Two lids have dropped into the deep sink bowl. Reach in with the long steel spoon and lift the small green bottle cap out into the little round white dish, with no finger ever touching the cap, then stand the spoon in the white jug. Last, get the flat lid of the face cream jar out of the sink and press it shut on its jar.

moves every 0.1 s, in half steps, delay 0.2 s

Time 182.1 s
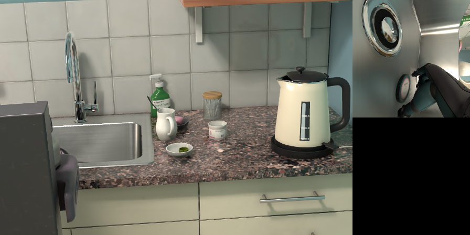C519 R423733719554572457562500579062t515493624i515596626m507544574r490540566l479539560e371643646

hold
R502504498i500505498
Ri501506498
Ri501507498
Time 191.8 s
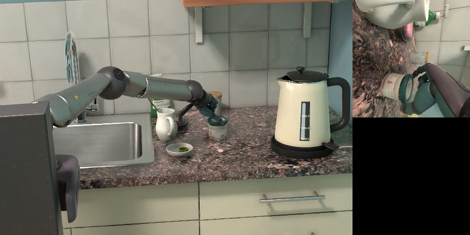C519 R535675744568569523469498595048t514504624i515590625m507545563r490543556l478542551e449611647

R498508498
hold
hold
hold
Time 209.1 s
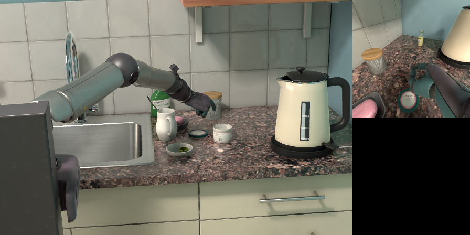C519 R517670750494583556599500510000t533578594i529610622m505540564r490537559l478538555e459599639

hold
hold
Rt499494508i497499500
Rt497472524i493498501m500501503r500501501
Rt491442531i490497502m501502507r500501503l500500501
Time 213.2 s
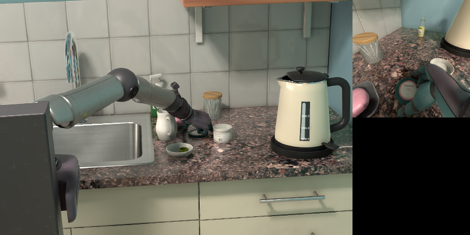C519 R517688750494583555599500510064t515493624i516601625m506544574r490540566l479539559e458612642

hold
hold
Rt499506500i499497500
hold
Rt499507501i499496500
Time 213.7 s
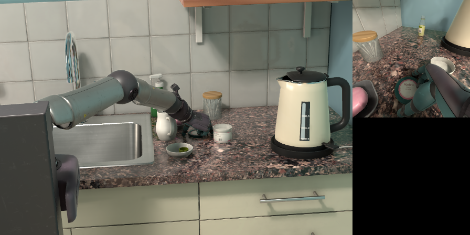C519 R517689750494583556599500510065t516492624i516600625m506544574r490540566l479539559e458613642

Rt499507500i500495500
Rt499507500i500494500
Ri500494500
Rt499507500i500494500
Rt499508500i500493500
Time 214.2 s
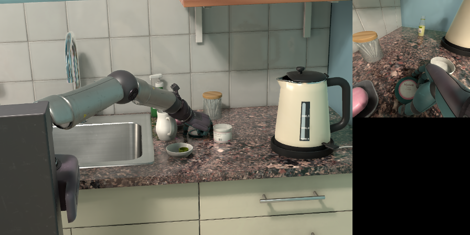C519 R517688750494583556599500510051t516502624i516593625m506544574r490540566l479539559e458613642

Ri499493500
Ri499495501
Rt499513501i500487501m500500498r500500498l500501499
Rt500521500i501479500m500500497r500500497l501500497
Rt500523499i501477499m500500497l501501497
Rm500500497r500500497
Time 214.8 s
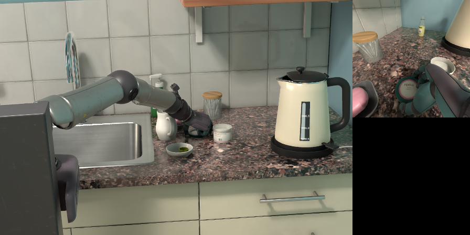C519 R517688750494583556599500510048t516504624i515591625m506544573r490540565l479539559e457613642

Rm500500497r500500497l501500498
Rm500500497l500500498
Rm500500497r500500497l500500498
hold
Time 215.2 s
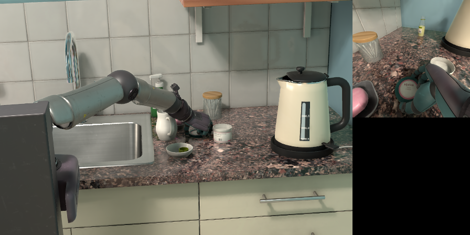C519 R517688750494583556599500510047t517504624i516590625m506544568r491540560l479539555e458613642

Rm500500497r499501497l500501498
hold
Rm500500497l500501498
hold
Rm500501498r500501499l500501499
hold
R496500496
R496484496r500502499
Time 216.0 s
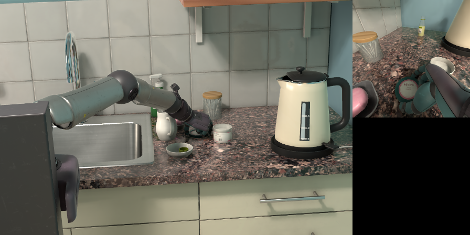C519 R517688750494583556599500510048t517504624i516590625m506545563r490541557l478541551e458613642

R496464496
R498440498
R500426496
R502426494
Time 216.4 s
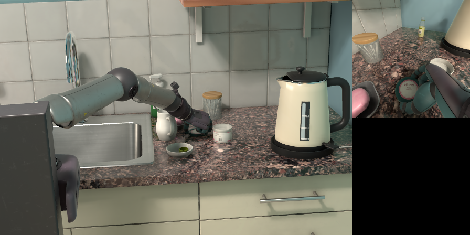C519 R516684750494583556599500510048t516505624i515590625m506545563r490543556l478542551e458608642

R504432490e512458484
R512442486
R522454478
R535470469
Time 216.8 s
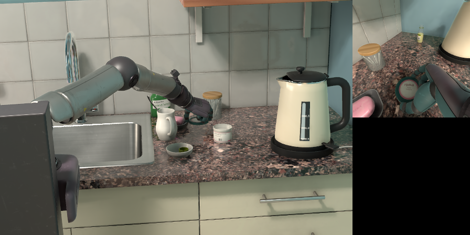C519 R518673749494583556599500510048t516505624i515590625m506545563r490543556l478542551e459600639

R545484459
R553496453
R559502449
R561504449
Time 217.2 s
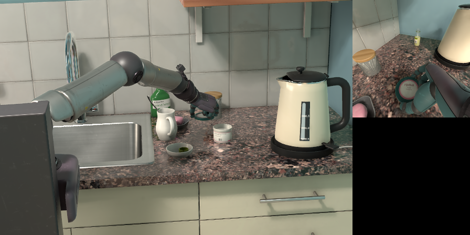C519 R525670744494583555599500510048t516505624i515590625m506545563r490543556l478542551e464597635

R559506449
R551504455
R541504463
R524502476
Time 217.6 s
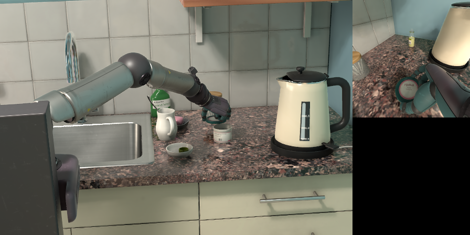C519 R535671736494583556599500510048t516505624i515590625m506545563r490543556l478542551e469598630

hold
R502498494
hold
hold
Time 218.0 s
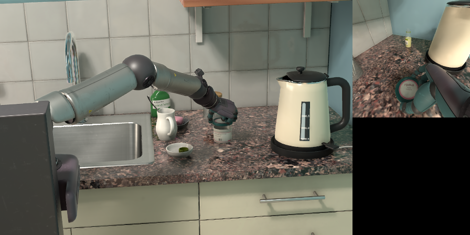C519 R538671733494583556599500510048t516505624i515590625m506545563r490543556l478542551e471599628

R498506496
R498514496
R498518496
R498516496
R498514498
R498514498
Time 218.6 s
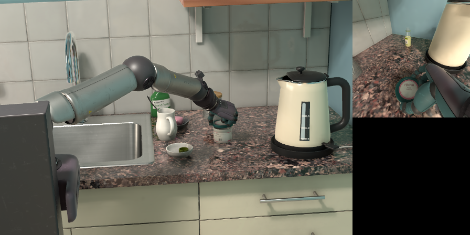C519 R539674733494583555599500510048t516505624i515590625m506545563r490543556l478542551e471600628

hold
hold
hold
hold
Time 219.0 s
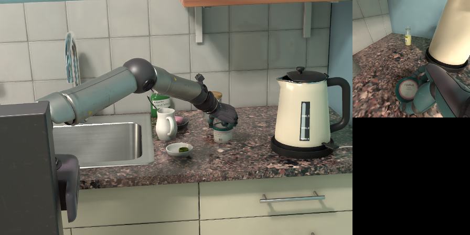C519 R539676733494583556599500510048t516505624i515590625m506545563r490543556l478542551e471601629

Rt500511500i500489500
Rt500499500i500499500
Rt500498500i500502500
Rt500496500i500504500
Rt500490500i500510500m500499503r500499502l500499501
Rt499489500m500499507r500497503l500500503
Rt499493500i500504500m500498507r500499505l500499503
Rm500500506r500499503l501497504
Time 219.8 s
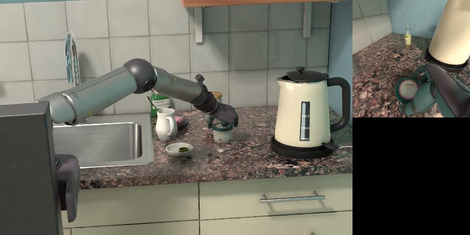C519 R539676733494583556599500510061t516496625i515600625m506544564r490542557l478541552e471602629

Rt500501500m500500505r500501505l501498505
Rr500499505
R498486496
R498466496r500500502l500500502
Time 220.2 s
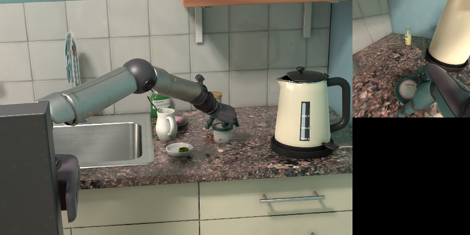C519 R539676733494583556599500510065t515492624i515601625m506543573r490541562l479539557e471602629

R498452496498498498500m500500501r500500501
R498446498496494494500
R498456500492486490500e506488488
R498468500488478484500
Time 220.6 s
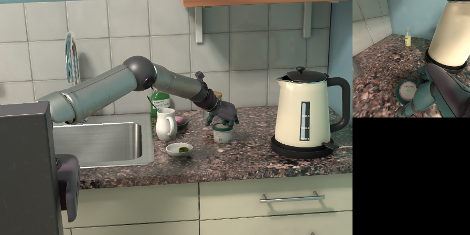C519 R539671733494583555599500511064t515492624i515601625m506543574r490541566l478539560e471598628

R498480500484472480500
R498484500482470476500
R498488500480470476500
R496488500480470476500
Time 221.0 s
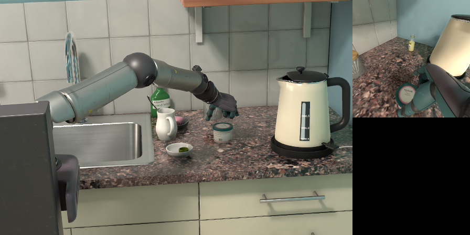C519 R539667733496588548597492524064t515492624i515601625m506543574r490540566l478539560e472597626

R496490500480468476500
R496490500480468476500
R496490500482468476500
R496488500482470476500
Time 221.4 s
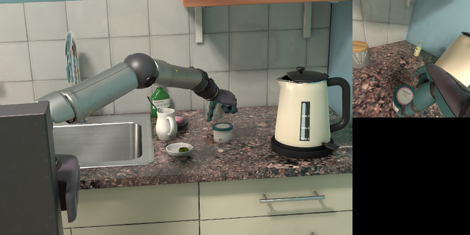C519 R539665733501593537589482542064t515492624i515601625m506543574r490540566l478539560e473597625

R496488500482470476500
R496488500482470478500
R496490500484474480500
R498492498488480484500
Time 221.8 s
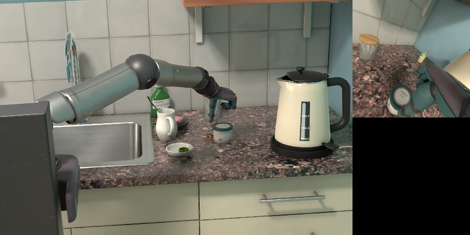C519 R539664733508596528577476560064t515492624i515601625m506543574r490540566l478539560e473598625

R496494498492486490500
hold
hold
R498498498
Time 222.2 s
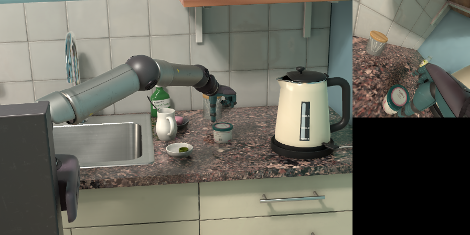C519 R539663733514597522567474570064t515492624i515601625m506543574r490540566l478539560e474598624

hold
hold
hold
Rt517510502i501505498m500500506r500499501
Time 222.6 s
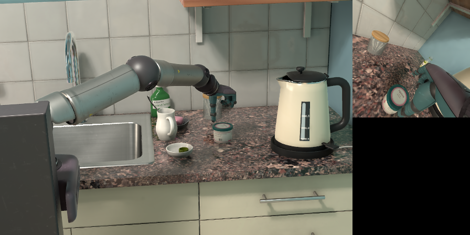C519 R539663733514597522566475570064t515492624i515601625m506543574r490540566l478539560e474599624

Rt547537496i505523489m498511531r500498515l500500504
Rt558566478i508534481m497554550r496523547l497508530
Rt537584459i509536475m498597528r493575548l487543544
Rt497578454i507522482m500597494r492604513l480573526
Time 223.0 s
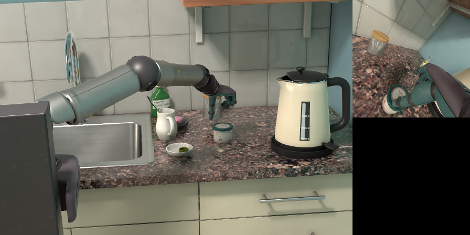C519 R539663733514597522566475570047t561525621i519619618m504556609r490539586l480539569e474599624

Rt479549469l484574495
Rt485518490m501512492r500527487l494539486
Rt495501501i498496504m500493505r501502498l499514489
Rt497486510i492466521m499453521r501479512l501496503
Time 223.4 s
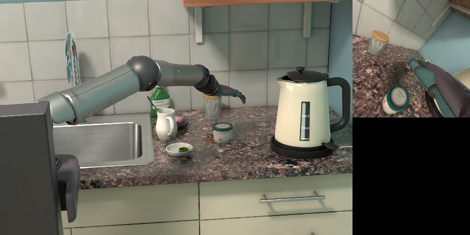C519 R539663733514597522566475570028t560601576i526638603m504650605r482640603l460617591e474599624

Rt487473512i491432525m500412500r504431510l506461514
Rt476461507i495421515m502411468r506407476l515427497
Rt469458495i499447502m503444452r506429451l516431468
Rt476470492r503471454l505461458
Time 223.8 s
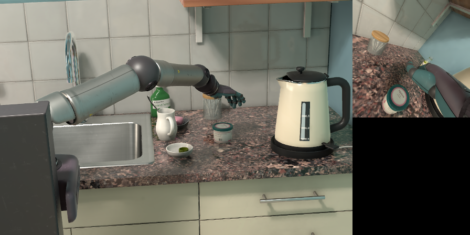C519 R539663733514597522566475570000t546576589i516577629m504561611r487568614l472578603e474599624

Rt487484495i500493498l505490475
Rt493496497i500498499m500499494r500500493l504500493
R498500498t497499499m500500496l501501496
R498512498t497499499
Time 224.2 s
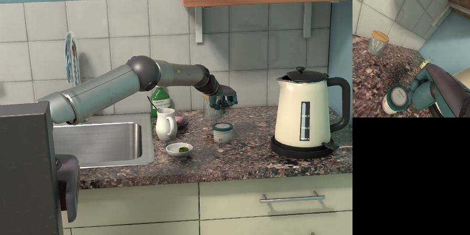C519 R539663733514597522566475570000t524546582i517550625m506543577r490540567l477538563e474599624

R498524498t499499499
R498536496t499500499
R498540496
R498538498i500502501
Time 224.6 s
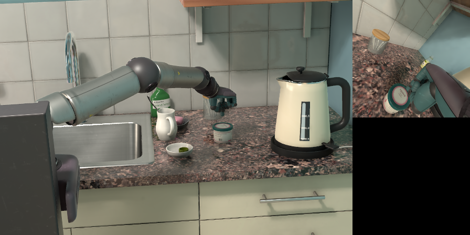C519 R539667733514597522566475570000t522544581i517546624m506543574r490540566l477539560e474601625

R496532498
R496520498
hold
hold
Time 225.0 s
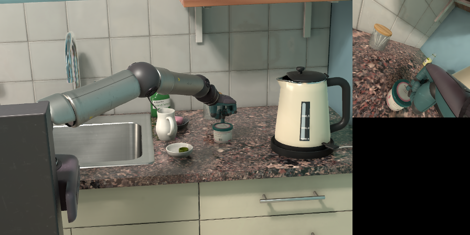C519 R539673733514597522567475570000t521544580i518548625m506543574r490540566l477539560e474604626

hold
R498502496
R498506496
R498510496
R498510498
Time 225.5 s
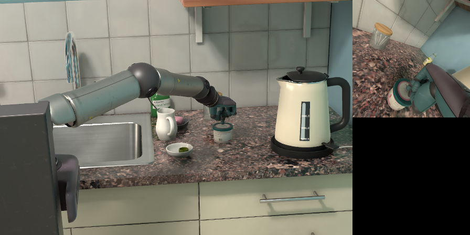C519 R539674733514597522566475570000t521544580i518548625m506543574r490540566l477539560e474604626

R498512498
R498516498
R498516498498500500500
Ri499501500
